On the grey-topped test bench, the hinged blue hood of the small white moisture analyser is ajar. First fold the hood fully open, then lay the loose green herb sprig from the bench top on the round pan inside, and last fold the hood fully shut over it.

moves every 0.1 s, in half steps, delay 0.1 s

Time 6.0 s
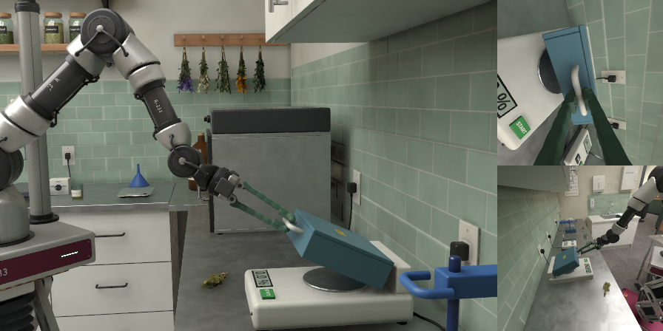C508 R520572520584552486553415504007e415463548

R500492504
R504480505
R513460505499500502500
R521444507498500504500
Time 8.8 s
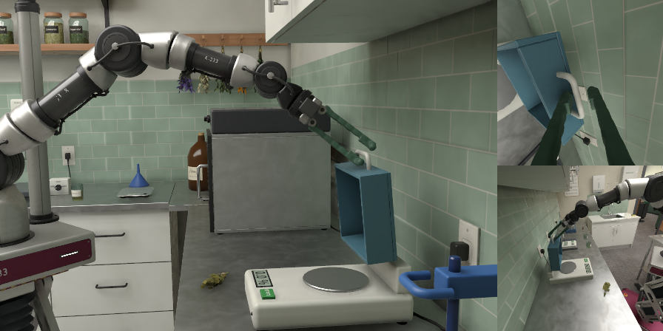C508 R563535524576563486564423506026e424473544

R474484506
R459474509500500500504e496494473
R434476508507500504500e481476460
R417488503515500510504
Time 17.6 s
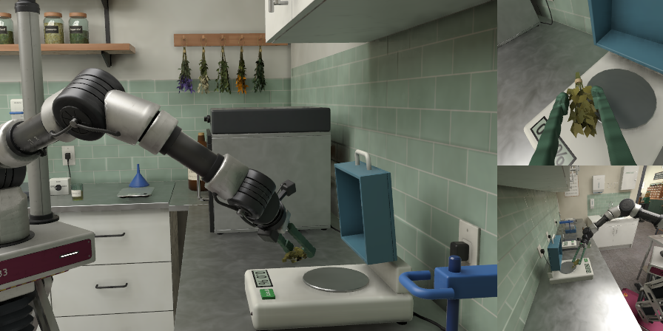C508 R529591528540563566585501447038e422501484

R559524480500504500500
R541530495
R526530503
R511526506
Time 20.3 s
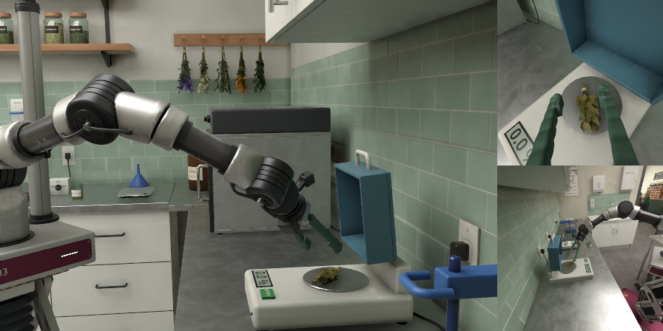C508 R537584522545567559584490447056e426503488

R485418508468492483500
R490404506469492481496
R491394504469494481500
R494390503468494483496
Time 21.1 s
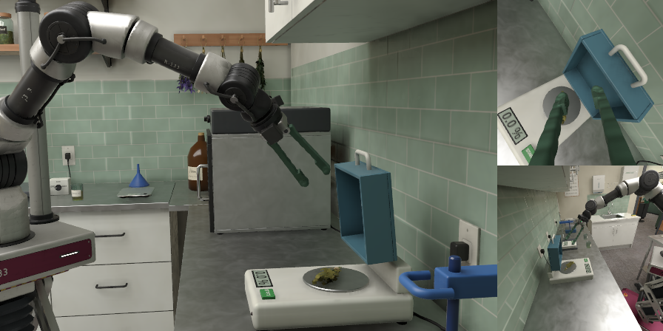C508 R535544523561573531580446472039e409466505

R522424505468494480500e517500532
R534440505468494480497
R547456505468494480500
R553472506471494482500
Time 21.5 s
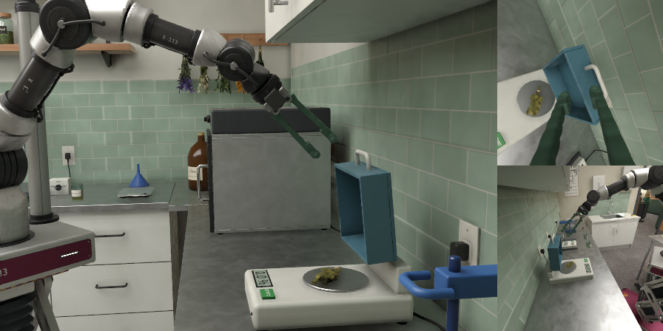C508 R541529523570570517571430491032e406459515

R553486508475496487500
R545494506482498488500
R526498507489498492500
R504498505496500495497
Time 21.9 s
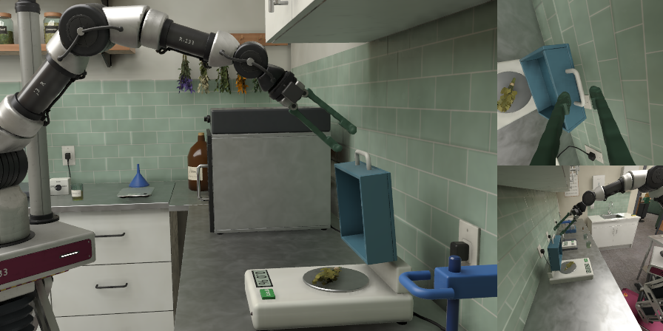C508 R552527524575565508565424506032e412463522

hold
hold
hold
hold
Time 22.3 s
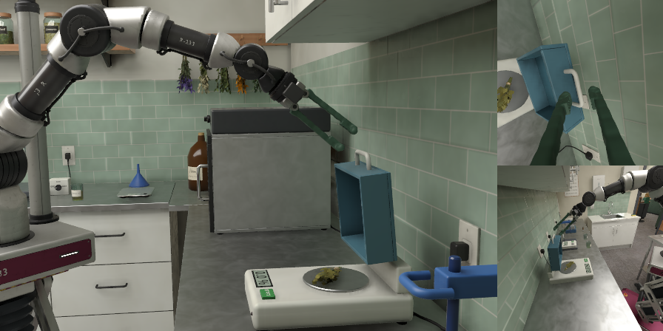C508 R553526524576564508564423506029e413463523

R512512502
R526526503
R532534504
R528528506
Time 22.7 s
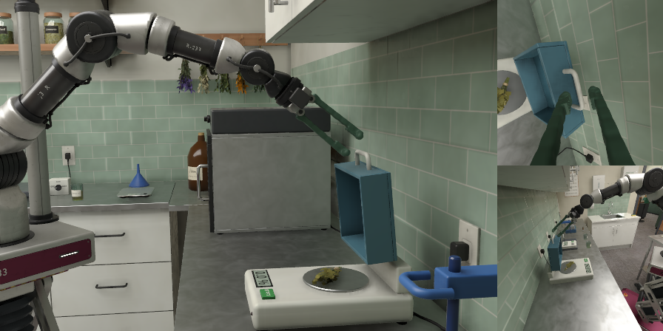C508 R557530524576564508564424506029e416466522

R521520507
R517516507
R509510505
hold
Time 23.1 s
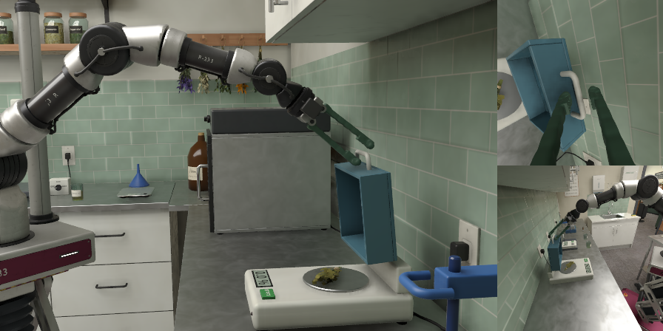C508 R562535524576564508564424506029e422472523

hold
R495496504500500500470
hold
hold
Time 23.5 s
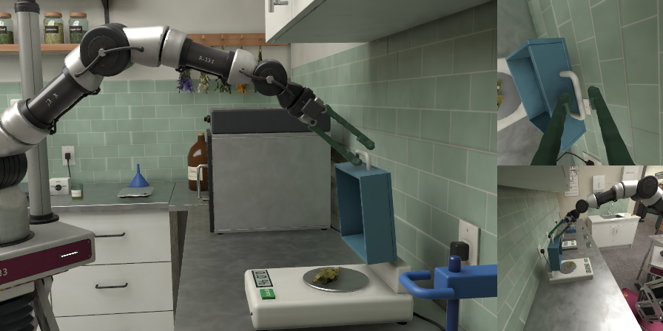C508 R562535524576564508564424506019e422473523

hold
R492496502498500499500
R481500501
R468502501499500497500
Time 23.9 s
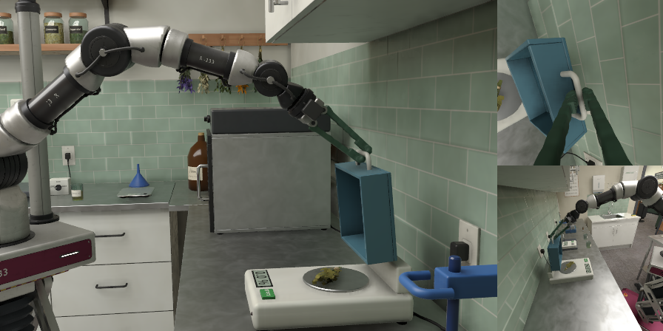C508 R562535524576564507564424506006e422473523

R449510497
R437516495497500496500
R426526494498500495500
R421534494500500496500
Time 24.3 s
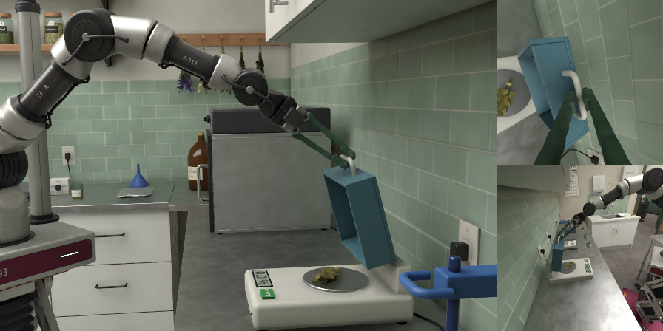C508 R551539523579561507561421506005e415465521

R420542493499500497500
R424548493499500497500
R430554491499500497500
R434558492499500497500
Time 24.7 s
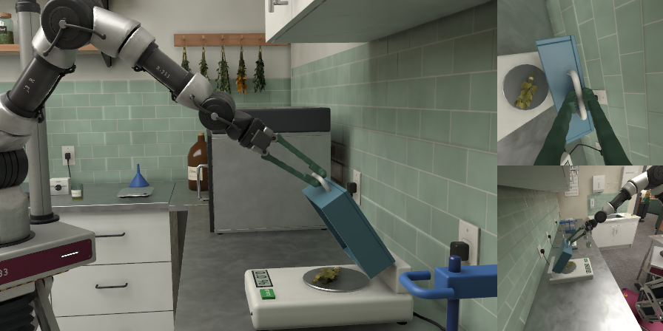C508 R536549522581558508557418505005e406459515

R439566492500500496500
R445570493500500496500e528542449
R452576492500500496500e536550451
R456582492500500496500e541560449
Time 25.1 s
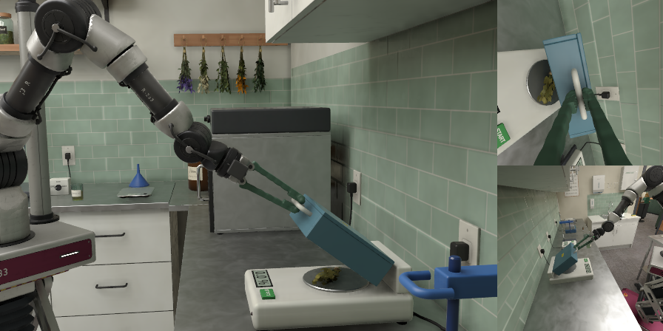C508 R524564521584554508554416505005e406461509

R465584493500500496500e546570448
R472588494500500496500e551580448
R481580494500500496500e551582452
R485574494502500496500e545580459
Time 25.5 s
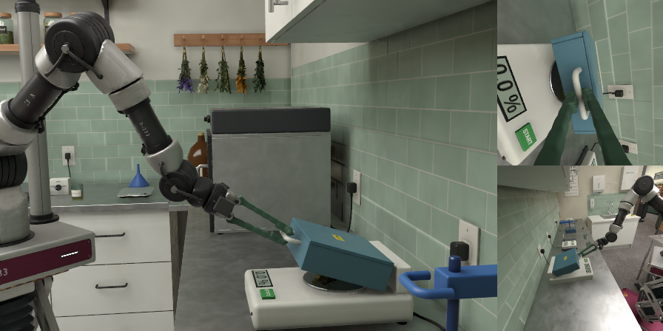C508 R518581521586550508550414506005e413471502

R491556495502502496500e537570465
R494544494501502498500
R496530495
R496522495
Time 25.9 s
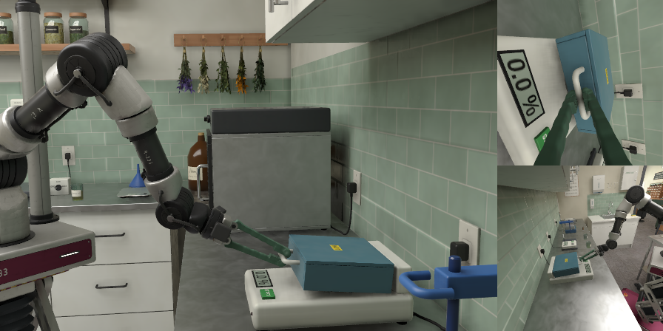C508 R517592521588547509547412505005e420482498

R496516495
R496512495500502500500
R496508495
R496508495
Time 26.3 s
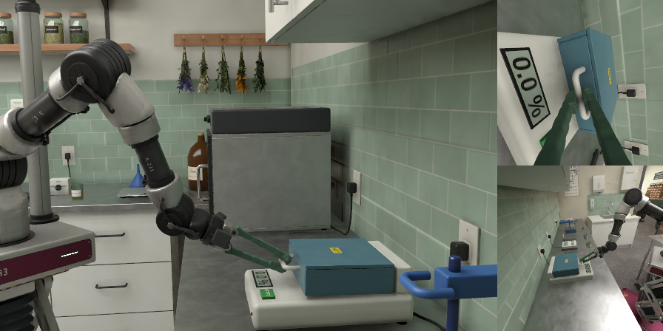C508 R518595521588547509546412505005e422485497

R496508495
R496508495
hold
hold
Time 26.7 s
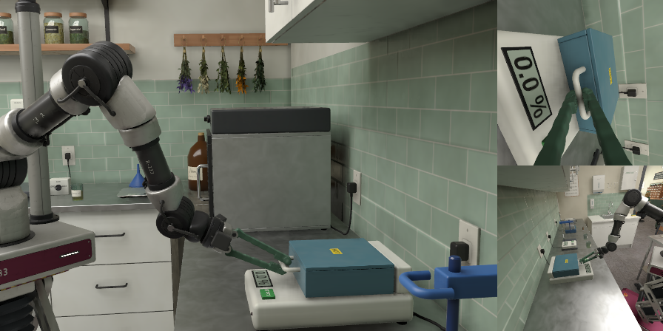C508 R518596521588547508546411505005e422486497

hold
R496504498
R497506501502500501520
R497508501
R499508502
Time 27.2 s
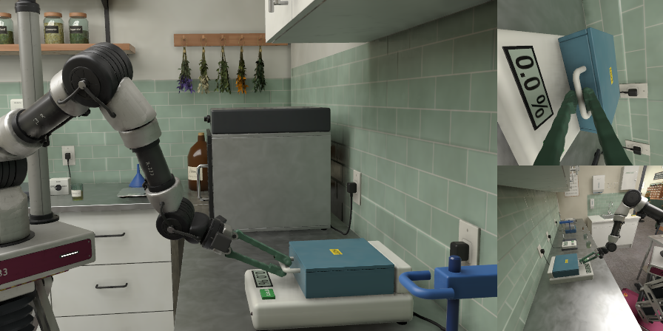C508 R517597520588547509546412505018e423487497

R497502505
R491496504
R477488501
R464478499500500500513
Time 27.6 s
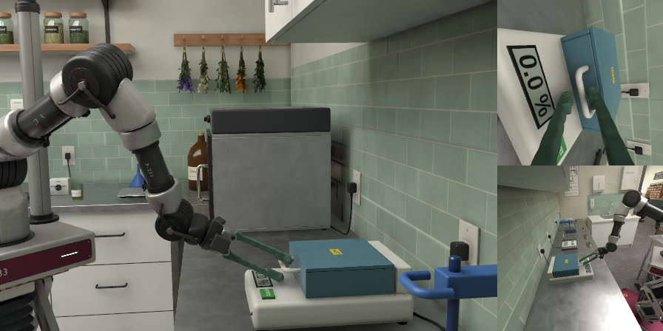C508 R516597520588547509547412504026e423487496

R451466498
R439458499500500500529
R433448498
R434444496500500500517
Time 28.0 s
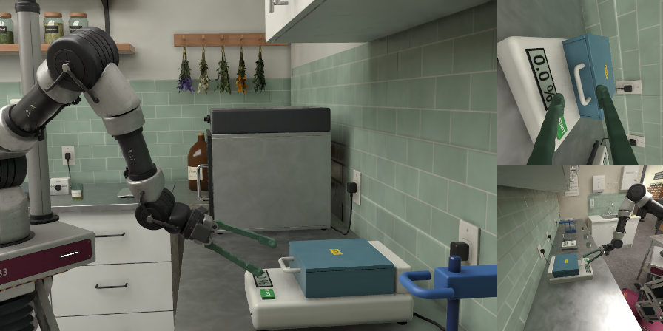C508 R505590519588547508547412504056e417479495

R437444498
R444448499500498500510
R453456499
R462468498500500500500
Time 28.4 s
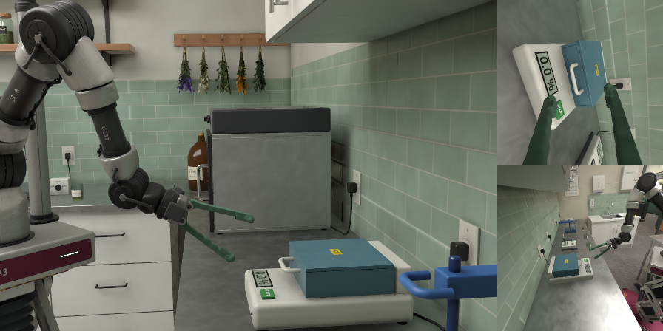C508 R492578518588547508547412505079e405467496

R478482502e492498493
hold
hold
hold
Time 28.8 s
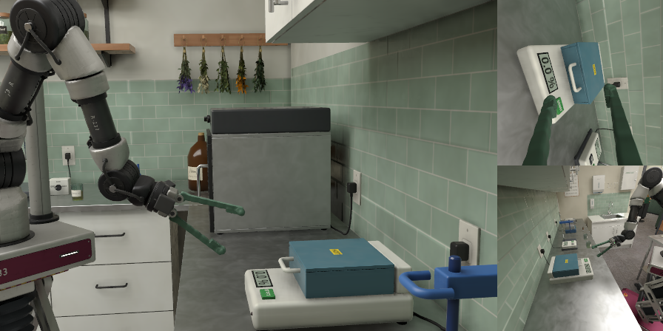C508 R489575518588547508547412505079e400462498

hold
hold
hold
hold
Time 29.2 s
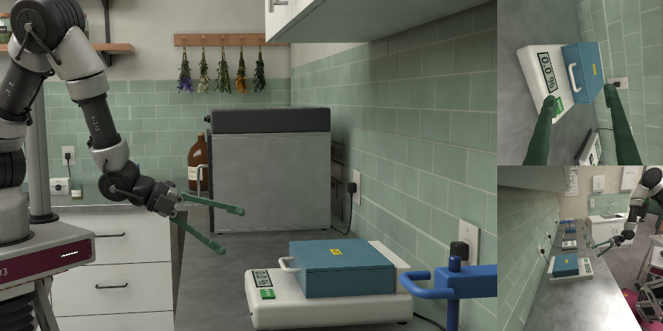C508 R489575518588547508547412505079e400462498

hold
hold
hold
hold
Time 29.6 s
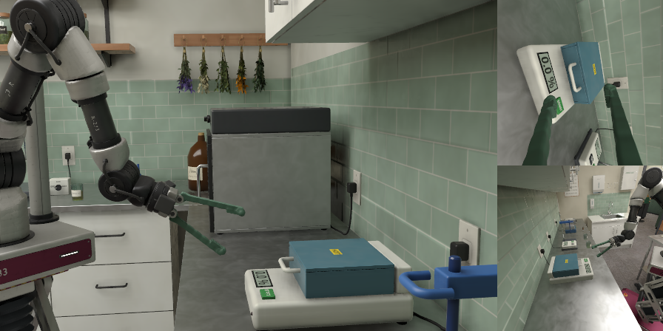C508 R489575518588547508547412505079e400462498

done
